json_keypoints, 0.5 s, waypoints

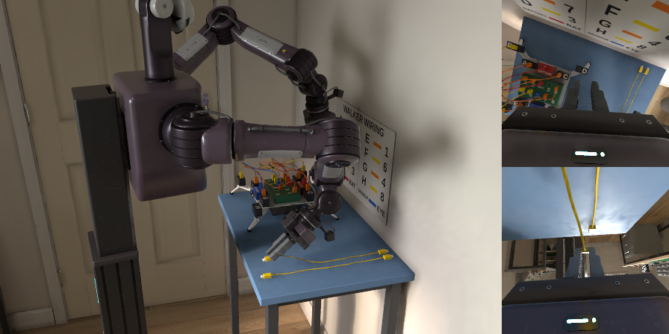R 294 -138 61, -75 7 -66, -9 -100 0, 12. L 566 65 266, 27 3 -96, 10 -99 0, 19. Base. Camera -170 -1166 789, 34 86 -38, 93 -37 -2
{"right": {"points": [384.0, -146.4, 139.8, 295.1, -122.4, 61.2, 292.2, -154.2, 61.2]}, "left": {"points": [534.2, 62.2, 381.3, 568.3, 45.9, 265.7, 564.3, 84.6, 265.7]}, "base": [0.0, 0.0, 0.000]}

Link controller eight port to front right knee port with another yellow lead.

{"right": {"points": [370.2, -161.2, 175.6, 310.2, -154.8, 71.4, 311.4, -174.7, 71.4]}, "left": {"points": [533.9, 57.1, 377.6, 569.1, 40.9, 262.4, 565.6, 79.6, 262.4]}, "base": [-0.1, 0.1, 0.000]}
